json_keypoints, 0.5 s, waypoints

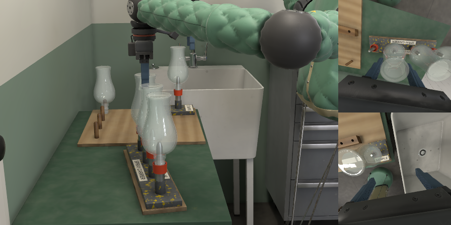R 525 -438 281, 0 0 -100, 0 -100 0, 110. L 715 246 271, 0 0 -100, 1 100 0, 61. Base. Camera 706 1569 553, -4 -96 -27, -100 5 -1
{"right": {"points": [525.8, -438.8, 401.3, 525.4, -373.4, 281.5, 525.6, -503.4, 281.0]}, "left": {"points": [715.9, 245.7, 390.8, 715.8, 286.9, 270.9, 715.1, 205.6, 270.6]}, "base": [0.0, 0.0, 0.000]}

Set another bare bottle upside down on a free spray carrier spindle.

{"right": {"points": [525.4, -439.1, 401.4, 524.9, -373.6, 281.7, 525.2, -503.6, 281.2]}, "left": {"points": [716.0, 246.0, 383.5, 716.0, 282.3, 263.7, 715.4, 210.7, 263.4]}}
